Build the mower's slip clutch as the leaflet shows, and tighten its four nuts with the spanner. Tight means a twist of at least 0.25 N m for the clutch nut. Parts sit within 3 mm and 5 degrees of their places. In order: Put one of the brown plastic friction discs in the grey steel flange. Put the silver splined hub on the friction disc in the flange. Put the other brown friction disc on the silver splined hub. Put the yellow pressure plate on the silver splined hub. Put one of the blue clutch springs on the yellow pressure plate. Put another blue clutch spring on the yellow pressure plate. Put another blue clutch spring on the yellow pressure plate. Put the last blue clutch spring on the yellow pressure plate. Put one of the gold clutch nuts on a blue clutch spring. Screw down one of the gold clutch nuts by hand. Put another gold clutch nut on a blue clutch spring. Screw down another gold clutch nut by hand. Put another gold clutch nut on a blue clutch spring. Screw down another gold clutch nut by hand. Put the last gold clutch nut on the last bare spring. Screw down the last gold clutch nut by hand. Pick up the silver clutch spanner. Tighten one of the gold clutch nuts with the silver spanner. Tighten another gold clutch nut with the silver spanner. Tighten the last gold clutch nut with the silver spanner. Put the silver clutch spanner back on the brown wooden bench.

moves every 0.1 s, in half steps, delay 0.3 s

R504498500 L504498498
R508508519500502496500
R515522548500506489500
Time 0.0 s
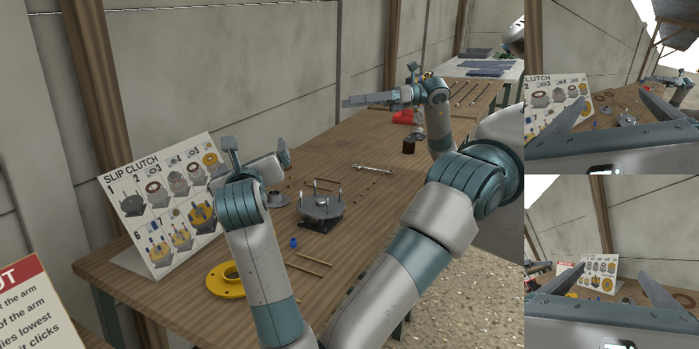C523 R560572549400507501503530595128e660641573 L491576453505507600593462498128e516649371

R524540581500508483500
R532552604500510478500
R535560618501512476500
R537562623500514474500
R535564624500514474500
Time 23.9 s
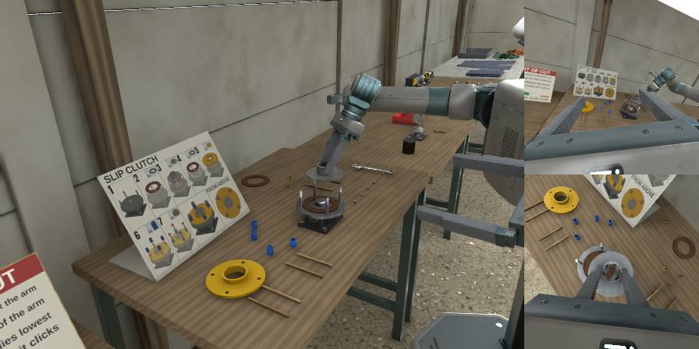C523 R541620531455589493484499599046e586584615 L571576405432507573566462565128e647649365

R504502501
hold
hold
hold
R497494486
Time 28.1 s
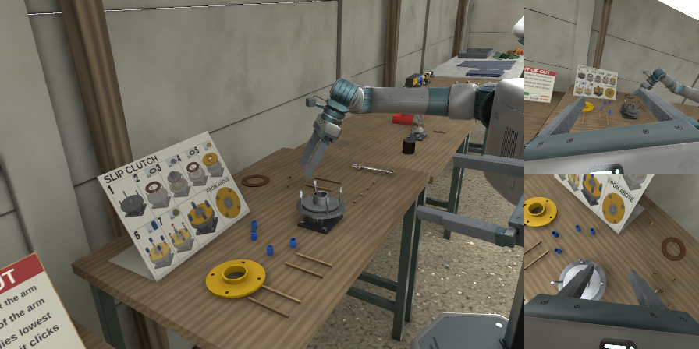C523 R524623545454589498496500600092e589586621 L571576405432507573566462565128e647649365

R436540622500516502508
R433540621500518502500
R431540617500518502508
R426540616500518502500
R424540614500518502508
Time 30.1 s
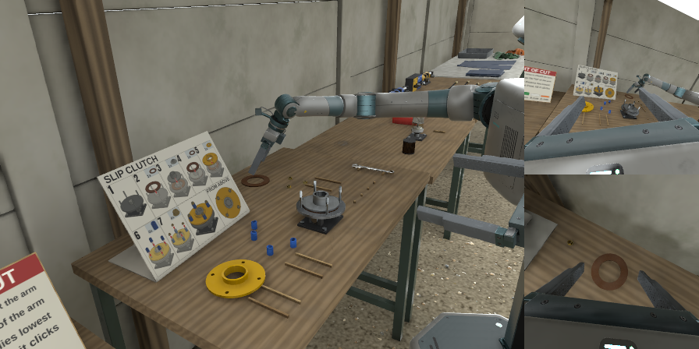C523 R486643605454588512526500596128e596594629 L571576405432507573566462565128e647649365

R485548505
R491540504
R496532503
R498528500
R502526500
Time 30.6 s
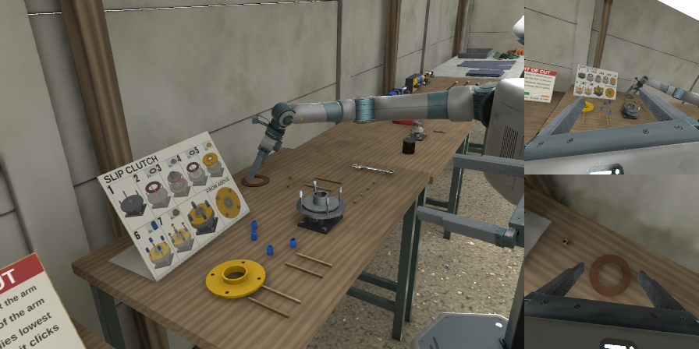C523 R483652606455588512526500596128e594598626 L571576404432507573566462565128e647649365

R502518500
R502508502
hold
hold
R502504502
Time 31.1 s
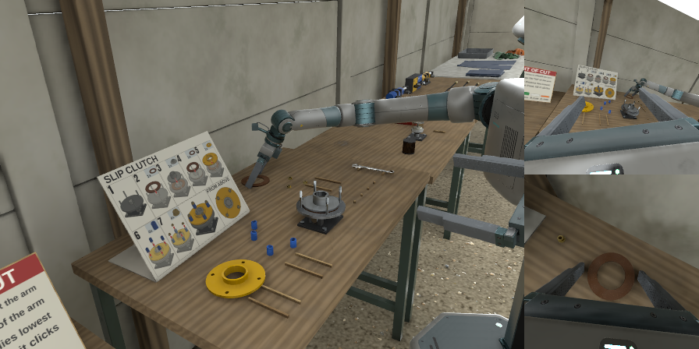C523 R483657606454588513526500596128e594601625 L571576404432507573566462565128e647649365

hold
R502506502
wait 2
R502506502500500500460
R502506502500500500460
R503506504500500498460
R501506506500500498490
R501506506500500498490
R501506504500500500490
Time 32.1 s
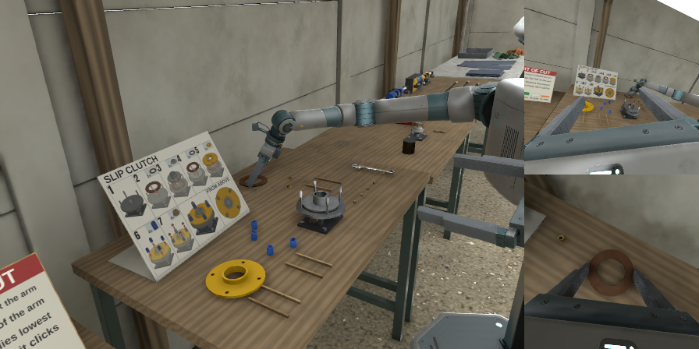C523 R483657605454588513526500596103e594601625 L571576404432507573566462565128e647649365

hold
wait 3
R502476502500492500500
R504448497500482500500
R511422484500472500500
R524416463500468500500
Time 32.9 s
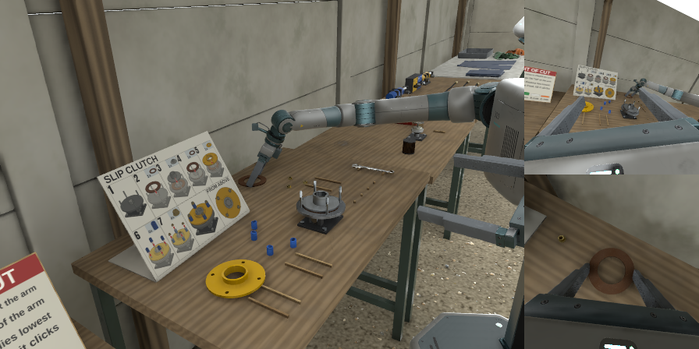C523 R483657605454588512526500597102e594601625 L571576404432507573566462565128e647649365

R541424435500464500500
R553434413500462500500
R562440397498460500500
R567442392498458498500e507476513
R569446393498456498500
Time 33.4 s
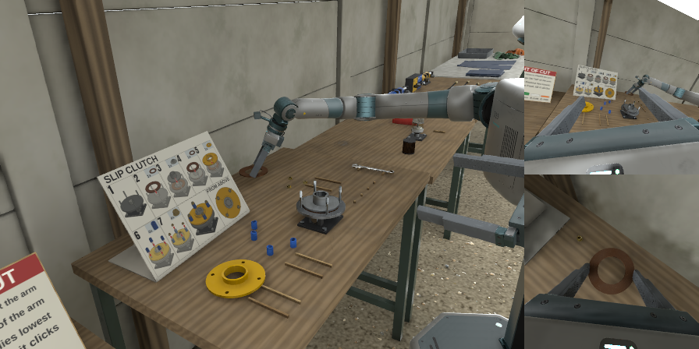C523 R487643598452588503505499600102e597594630 L571576404432507573566462565128e647649365

R571450393500456498500
R574456396500454500500
R573460401498454500500
R574466405498454498500
R575470411498454498500
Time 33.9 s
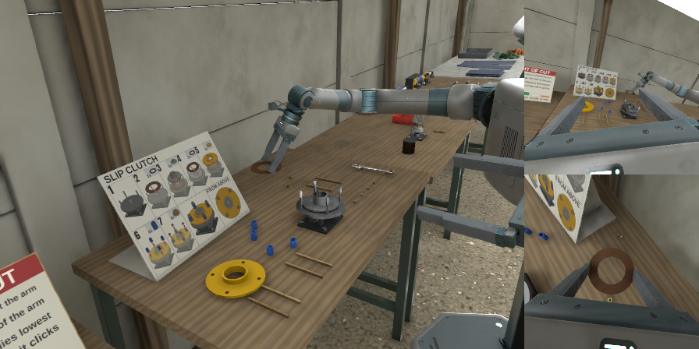C523 R500631575454588488474500597102e598590633 L571576404432507573566462565128e647649365

R573472415500454498500
R572474417500454500500
R573472415500454500500
R577470410498454500500
R570474419498458498500
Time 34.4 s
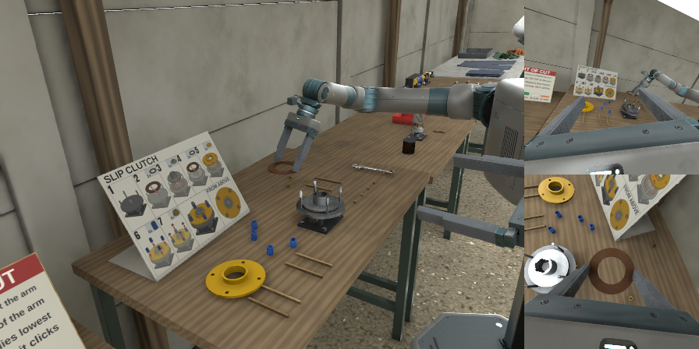C523 R515625555461588473443500582102e598589632 L571576404432507573566462565128e647649365

R559480434500462498500
R542490455500474498500
R529500470
R517510484
R509518494
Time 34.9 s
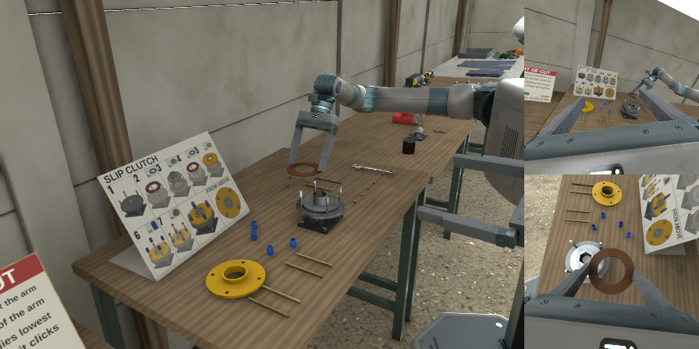C523 R529620538471588462420500561102e595588629 L571576404432507573566462565128e647649365

R504516501
R503512504
R502508502
R502506502
R502504502
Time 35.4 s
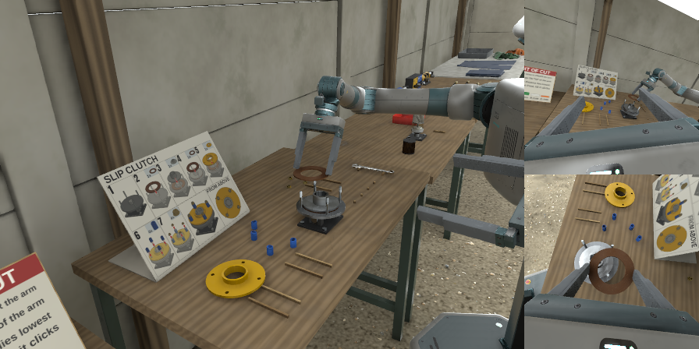C523 R532622535473588461418500558102e595589629 L571576404432507573566462565128e647649365

hold
hold
hold
R510498486
R516498468
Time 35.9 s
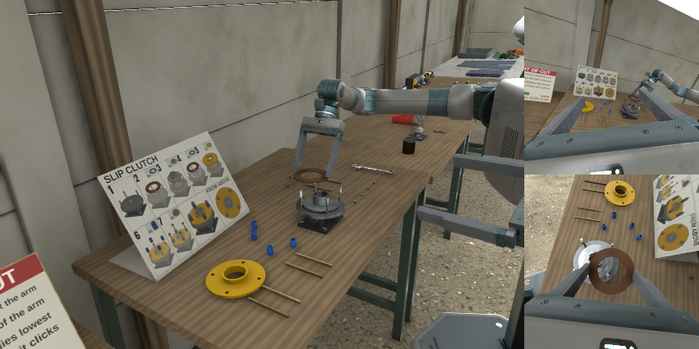C523 R532624535473588461418500558102e595590629 L571576404432507573566462565128e647649365

R522500453500498502500
R523500449
R523502451
R522504457
R516508468
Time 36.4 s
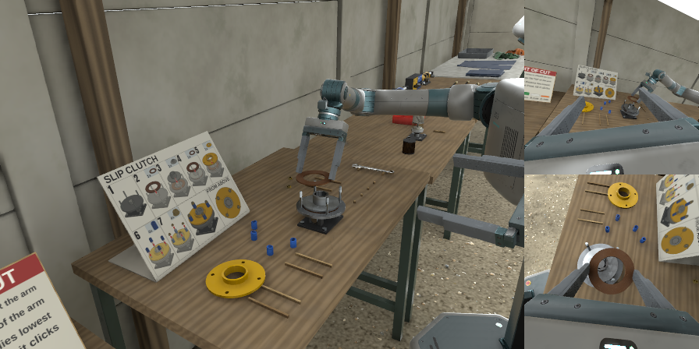C523 R534624529473588461418500557102e594590626 L571576404432507573566462565128e647649365

R512512477
R506516489
R505522495
R502532502
R502542502
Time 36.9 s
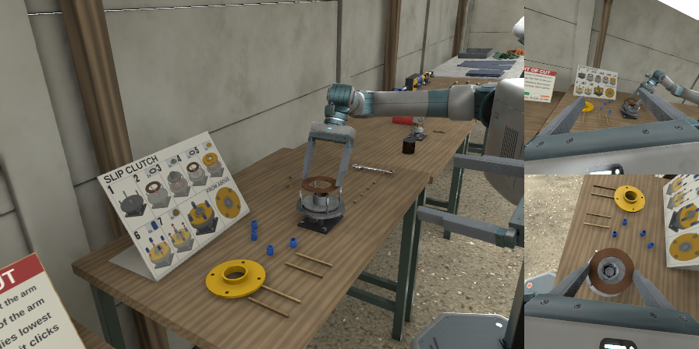C523 R538626521473588461418500557102e590591621 L571576404432507573566462565128e647649365

R502548502
R502548502
R502538502e504520501
R502528502e505514503
R503516504e502506502
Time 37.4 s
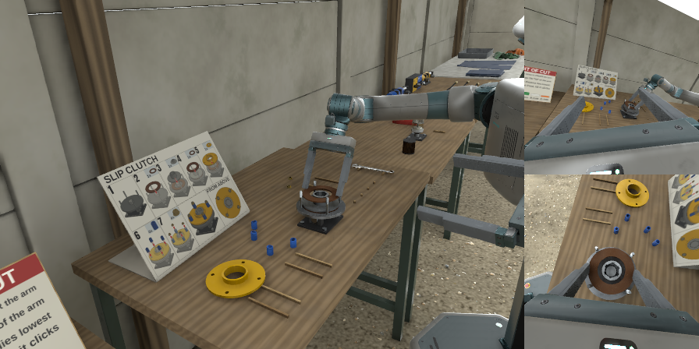C523 R538635521473588461418500557102e591597622 L571576404432507573566462565128e647649365

R503510504
hold
hold
hold
R500500502500500500520
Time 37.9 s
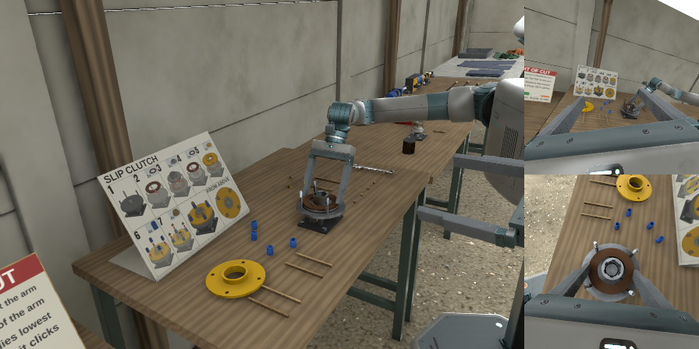C523 R538640521473588461418500557102e592599622 L571576404432507573566462565128e647649365

hold
hold
hold
hold
hold
hold
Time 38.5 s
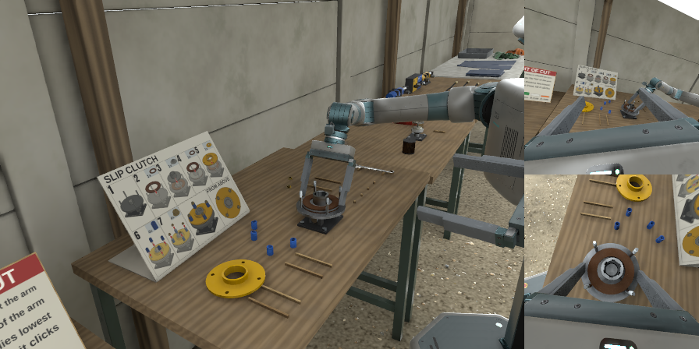C523 R538640521473588461418500557122e592599622 L571576404432507573566462565128e647649365

L499498504
L493498507500500498500
L484500513499502496500
L475500517e479492498
L466502523501504494500e471492499
L459504528501504494500e465488500
L451506534498504490500e463482499
L446508539498504490500e461480497
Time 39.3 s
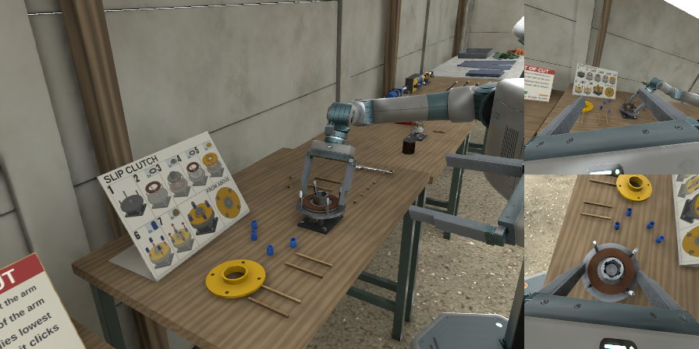C523 R538640521473588461418500557122e592599622 L567576407433509574566461564128e644648365

L441510542496504489500e456476496
L436514547495504487500e455474496
L432518552493504487500e453470497
L431522554493502485500e453468497
L429528556491502485500e454464494
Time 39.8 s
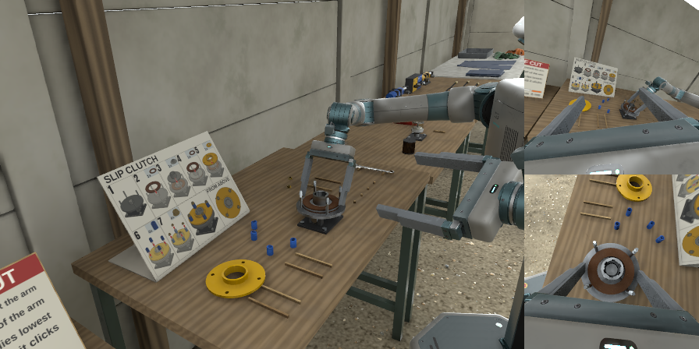C523 R538640521473588461418500557122e592599622 L556578414437514576565457562128e638644364

L430532558489500484500e452462495
L429538556487500484500e453462497
L431542554485498485500e455458496
L432548550483496485500e458458496
L435552545483494485500e462456495
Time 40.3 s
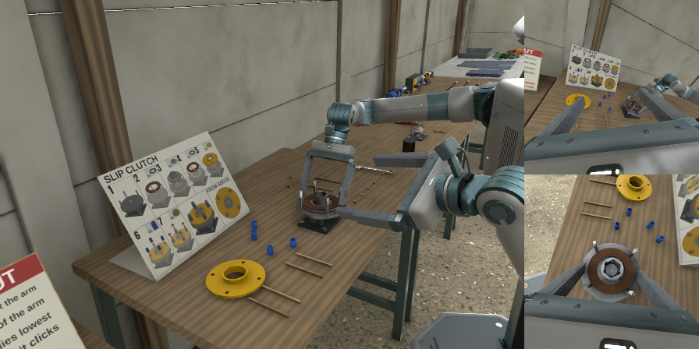C523 R538640521473588461418500557122e592599622 L539585427441528576561453564128e626635363

L440556540481494485500e464456495
L443558533481494487500e467456496
L448560526479492488500e471458495
L452562517480492490500e475458495
L457560510480490490500e477460494
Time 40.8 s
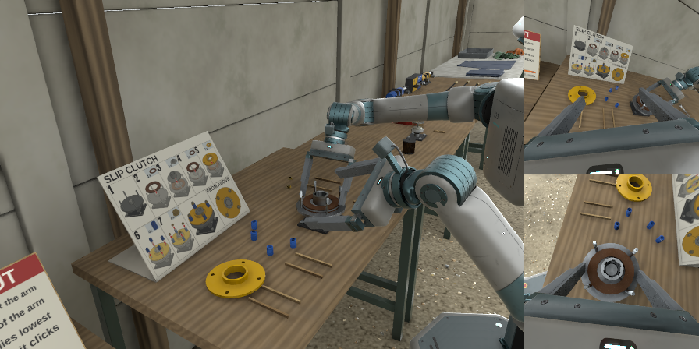C523 R538640521473588461418500557122e592599622 L524597436443544569553456572128e618626362

L460558504480490492500e479464496
L465556498480490492500e481466497
L470552493482492493500e485468497
L476548490485492495500e487474498
L479544488485492495500e489476498
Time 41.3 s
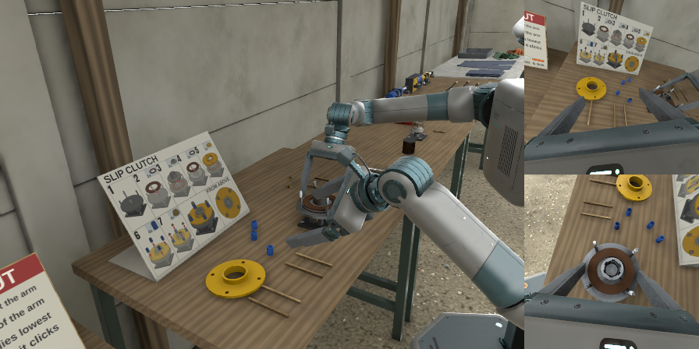C523 R538640521473588461418500557122e592599622 L514610438443558558545463581128e613617361

L483536487487494496500e490482500
L486528488489494496500e490482500
L490524490491496498500e494488499
L495516493494496499500e494490501
L499510496496498499500e496494501
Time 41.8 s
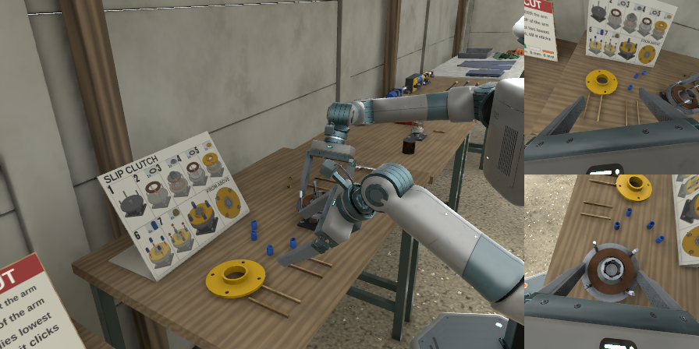C523 R538640521473588461418500557122e592599622 L509620436443566549540470587128e612612360

L500502498
hold
R502498502
hold
hold
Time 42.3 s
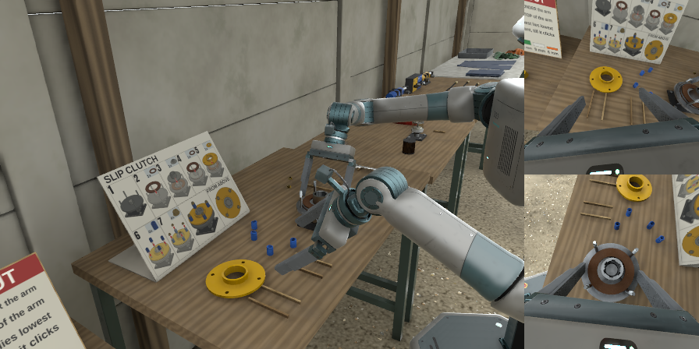C523 R538640521473588461418500557122e592599622 L508623434443568546538473588128e611610359

hold
hold
L505494503
L507494503
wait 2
L502498502
hold
R502494502500502500500 L499500504498500500493
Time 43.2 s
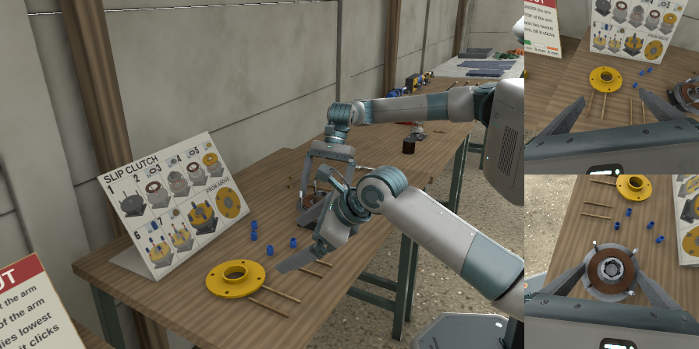C523 R538640521473588461418500557122e592599622 L509622435443568546538473588128e611610359

R502470502500512500500 L480512514493498497500
R500442502498522500500 L459526528486496492490
R499418504498530502500 L434540541480494490500
R498412509500534500500 L420550550473492487490
R496424523500536500500 L412554553471492485500
R496444542500534500500 L411554556471492485490
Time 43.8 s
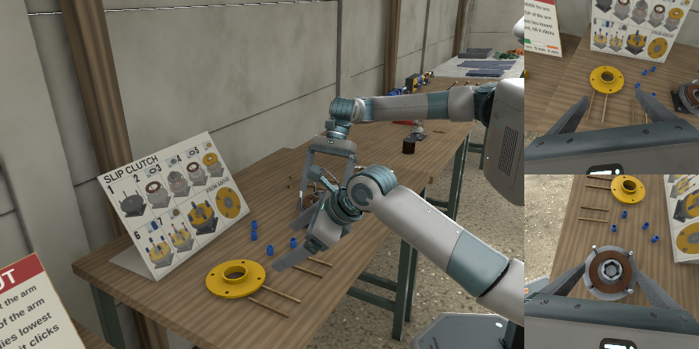C523 R537632521469588464424500565122e591595621 L503626438444573540536477591111e603612366

R494468574500538500500 L412552553471492485500
R491480602500542500500 L416550553471492487495
R489488622500546500500 L431542544475492488500
R488492629500548500500 L447530534480494494500
R488492631500548500500e546492559 L471516518489496496500
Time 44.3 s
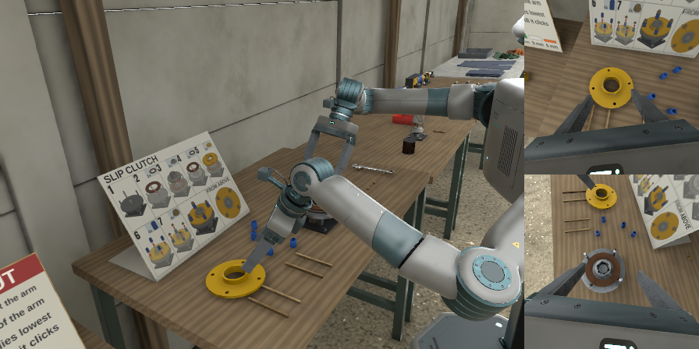C523 R536621529461588472442500582122e591588623 L485637448451584523529491595085e585612384

R488492629500548500500e548490558 L487506507494498499500
R490490628500548500500
R490490628502548502500
R490490628502548502500
R489492624502546500500
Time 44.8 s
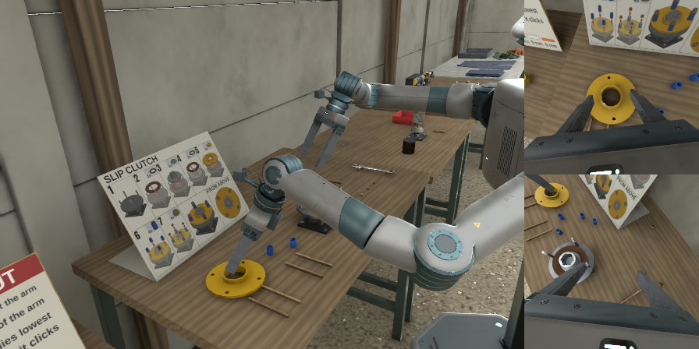C523 R533620559453588489478501598122e603585638 L476643454455589512526500597086e574609400

R492492607500540500500
R493494583500532500500
R499496549
hold
hold
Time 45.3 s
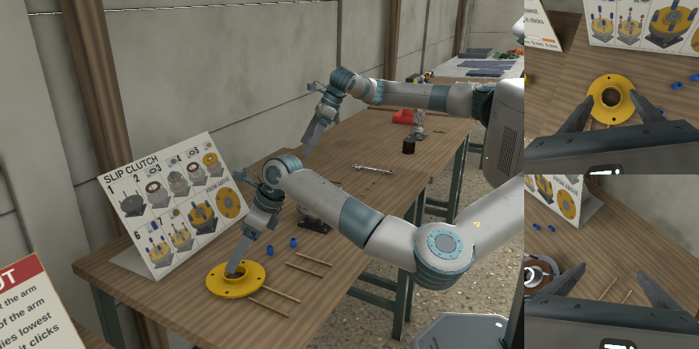C523 R530618584452588504510501600122e611584646 L476643454455588512526500597086e574609400

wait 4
R502496498 L502498498
hold
R502498498
hold
hold
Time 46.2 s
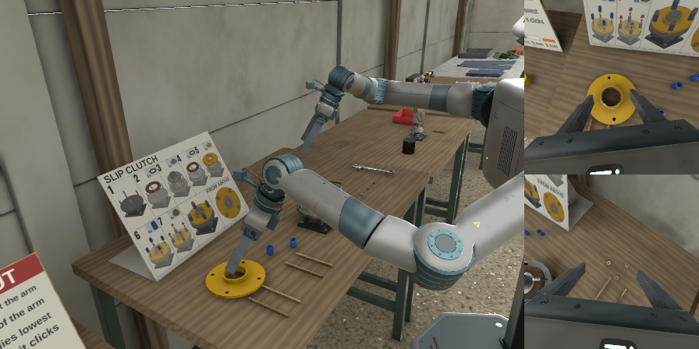C523 R530618587452588506513500599122e612584647 L476643454455588512526500597086e574609400

L498504498500488498500
L493510497497476496500
L489516498497464496500
L490518500497460494500
L491518498497458494500
L491516498497462494500
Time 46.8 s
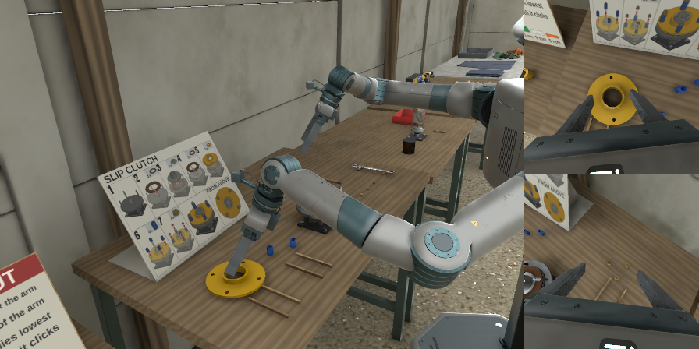C523 R530618587452588506513500599122e612584647 L475645453455589506515501599086e573609403

L495518497495470497500
L498522498498480498500
L500528498
L502530498
L504522499
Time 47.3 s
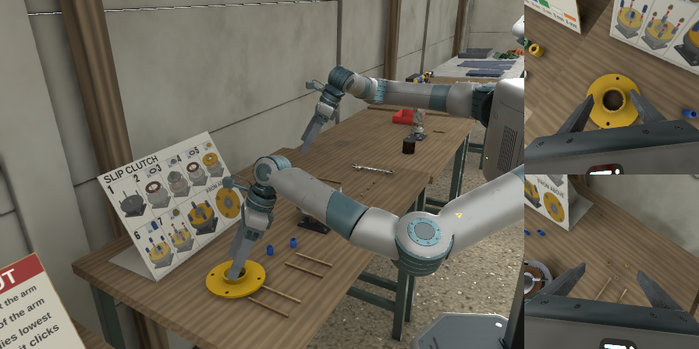C523 R530618587452588506513500599122e612584647 L473649453459591493490503599086e570609411

L504510499500500500500
hold
hold
L502498500500500500460
L502498500500500500460
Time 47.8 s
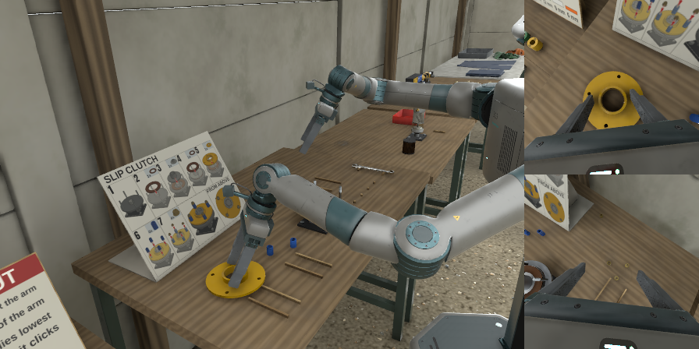C523 R530618587452588506513500599122e612584647 L473654453459591492488503599086e570611412

L502498500500500500460
L502498500500500500490
L502498500500500500490
L502498500500500500490
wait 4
L502466502500508500500
L507436505500518502500
L521410514500528502500
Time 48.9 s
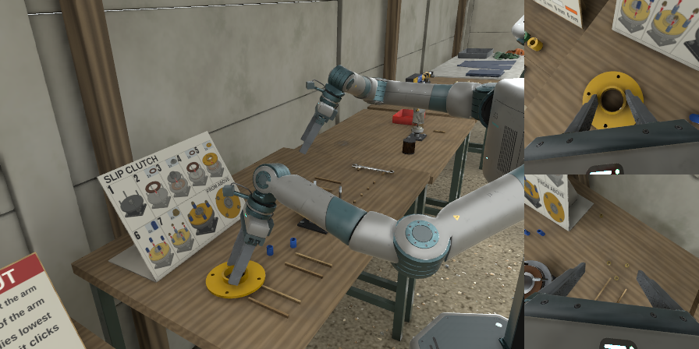C523 R530618587452588506513500599122e612584647 L473654453459591492488503599066e570611412

L546402528501534504500
L576414545503536504500
L597426559503538504500
L611438569502540502500
R502498500 L614442574500540502500
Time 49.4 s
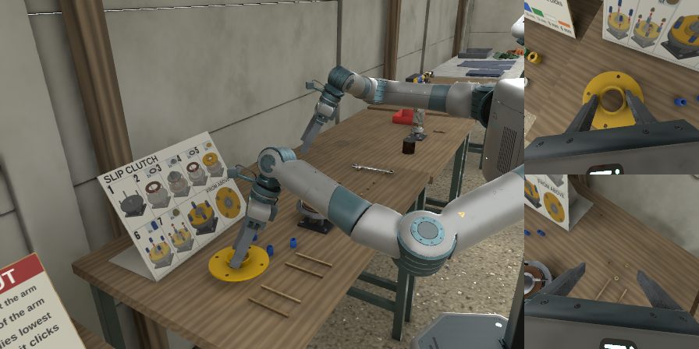C523 R530618587452588506513500599122e612584647 L477641456457590499505503600066e570607408

L608446573500542502500
L602450574502544502500
L597454573502546502500
L596456575504548501500
L591458574502548502500
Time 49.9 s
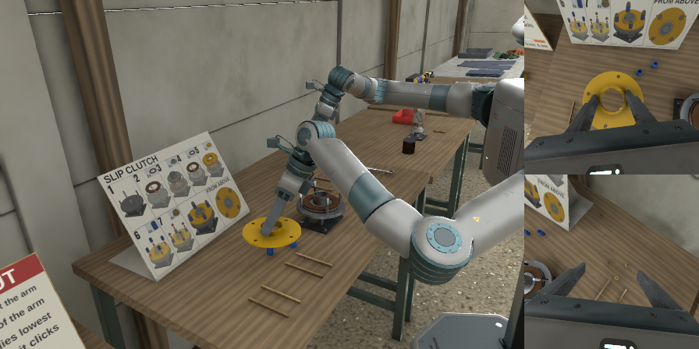C523 R530618587452588506513500599122e612584647 L499629470458590513534502594066e573606400

L589458575502548502500e491500518
L587462571502548502500
L586464569504546501500
L588468569504544501500
L588472567504538501500
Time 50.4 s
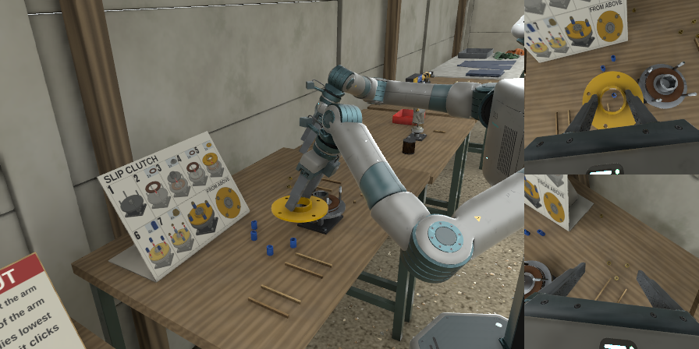C523 R530618587452588506513500599122e612584647 L520621487465589529567501575066e573605401

L573482553502530500500
L551494535502520500500
L528508517
L514516508
L506514501
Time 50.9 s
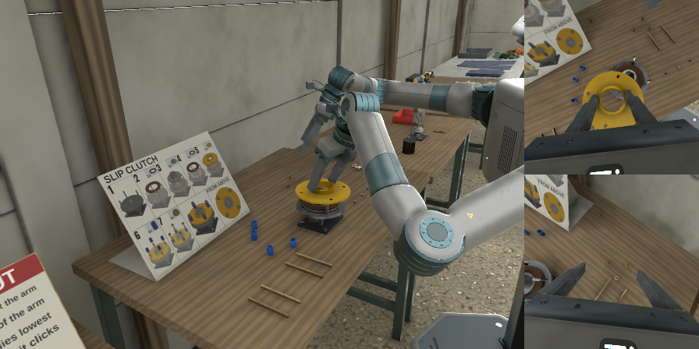C523 R530618587452588506513500599122e612584647 L536617500474588539584501555066e571605405

L504508499
L504504499
L504502499
hold
L502496498
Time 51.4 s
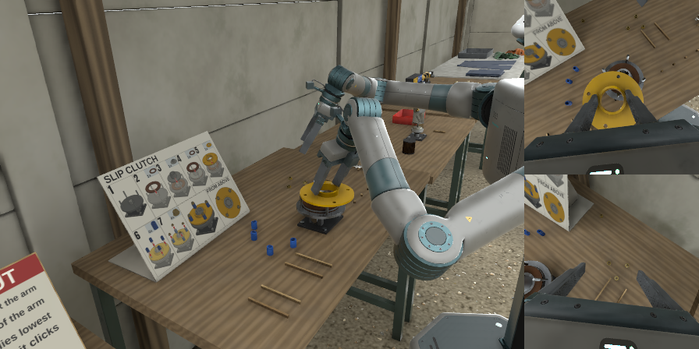C523 R530618587452588506513500599122e612584647 L538621501475588540585500553066e572607405

hold
hold
L501494518
L501494538498500500500
L501494557
L500494563496500501500
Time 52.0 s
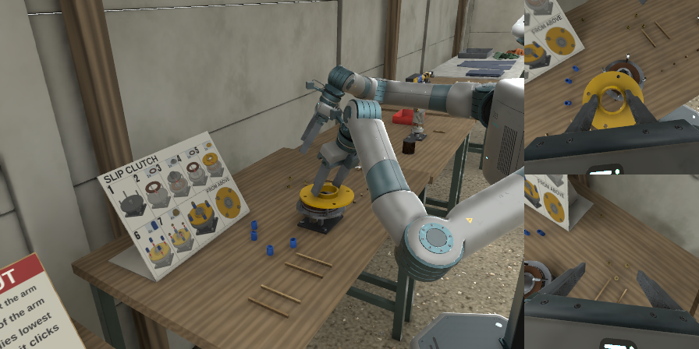C523 R530618587452588506513500599122e612584647 L537622501475588540584500553066e572608405

L498496564
L497496562498500500500
L500498555498500500500
L501500547
L500502535
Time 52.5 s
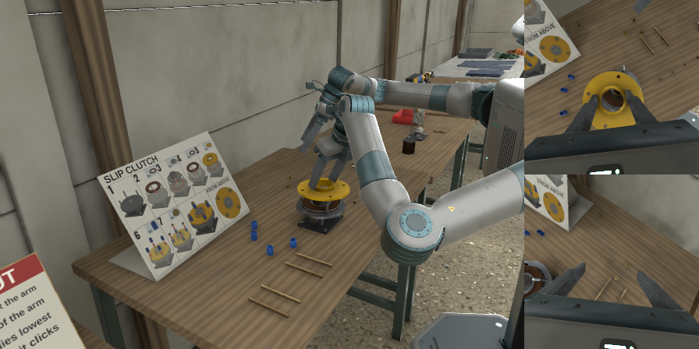C523 R530618587452588506513500599122e612584647 L537622514475589538584501554066e567606418

L502504522500500500500
L502510510
L502514502
L502516498
L504514497
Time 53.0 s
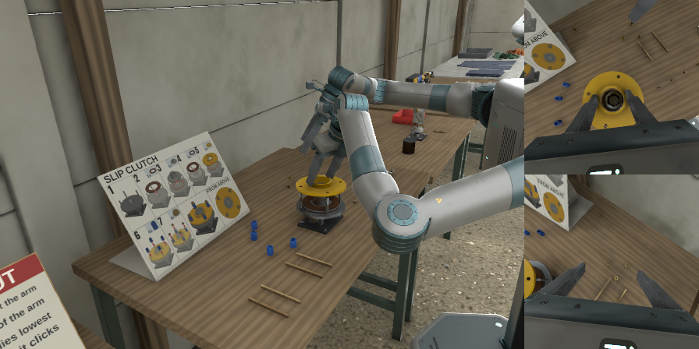C523 R530618587452588506513500599122e612584647 L536624522475590536584502554066e565606425

hold
L504502499
hold
hold
L502508498
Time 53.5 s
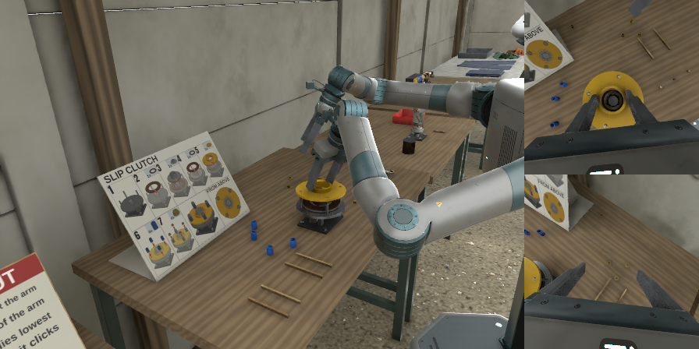C523 R530618587452588506513500599122e612584647 L536628522475590536585502553066e566609425

L502524498
L502534498
L504532497
L504524499
L504518499
L504508497
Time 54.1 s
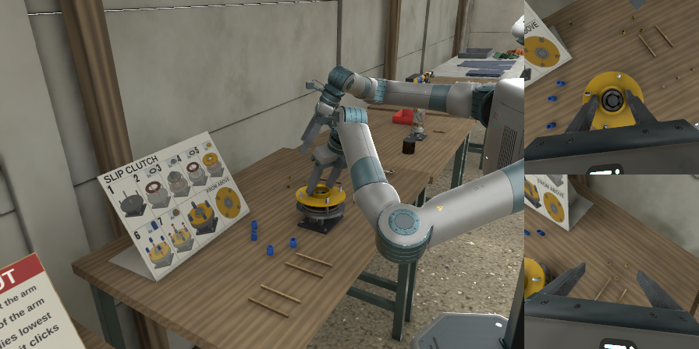C523 R530618587452588506513500599122e612584647 L536633522475590536584502554066e567611424

hold
hold
hold
L502494498500500502500
hold
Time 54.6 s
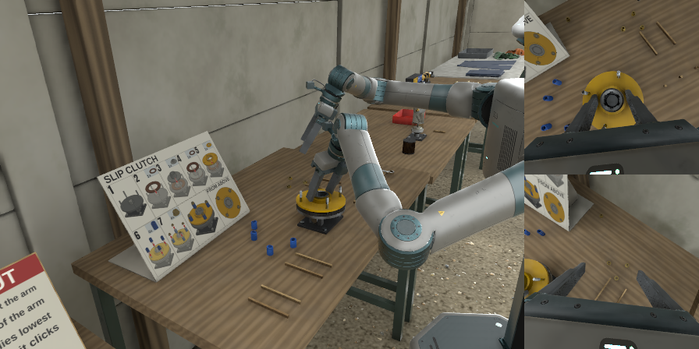C523 R530618587452588506513500599122e612584647 L536636522475590537584501554066e568614423

hold
hold
L504494497500500500500
hold
hold
hold
L502498498500500500510
L502498498500500500509
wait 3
